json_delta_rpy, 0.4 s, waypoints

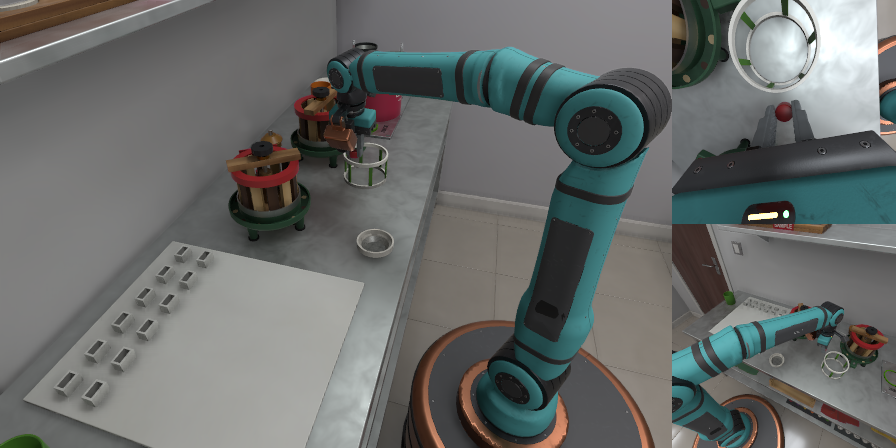R 313 -545 951, -9 -11 -99, -78 63 0, 22. Base. Camera 600 414 1499, -18 -76 -62, -97 25 -2

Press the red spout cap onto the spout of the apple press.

{"arm": {"position": {"x": -49.0, "y": -118.2, "z": 6.9}, "rotation": {"roll": -2.8, "pitch": 2.4, "yaw": 22.9}, "grip": 0.01}, "base": {"forward": 0.1, "left": -0.2, "turn_left": 0.0}}
